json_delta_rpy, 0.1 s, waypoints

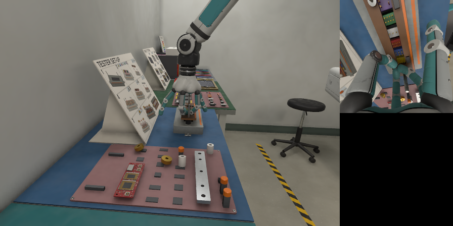R 606 -17 55, 1 1 -100, -62 78 0, 6, tips 0 -10 133, 96 -31 142, 7 8 134, -7 10 134, -89 -29 145. Camera 358 720 322, 37 -87 -32, -92 -40 2

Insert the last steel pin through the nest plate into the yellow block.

{"arm": {"rotation": {"roll": -0.6, "pitch": 0.6, "yaw": -0.1}, "grip": 0.05, "thumb": {"thumb_x": 0.0, "thumb_y": -1.0, "thumb_z": 0.0}, "index": {"index_x": -0.3, "index_y": 0.1, "index_z": 0.2}, "middle": {"middle_x": 0.0, "middle_y": 1.0, "middle_z": 0.0}, "ring": {"ring_x": -0.5, "ring_y": 1.0, "ring_z": 0.0}, "little": {"little_x": -1.0, "little_y": 0.0, "little_z": 0.0}}}
